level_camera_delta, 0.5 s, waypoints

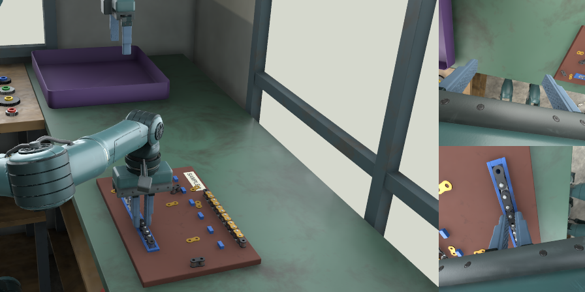R -113 691 1050, -1 100 0, -93 -1 -37, 13. L -224 460 1514, 0 100 0, 39 0 -92, 110. Base. Camera 727, 3 44 90, 100 -7 0

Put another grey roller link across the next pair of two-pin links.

R500501500500500500515 L500500500 B500500500
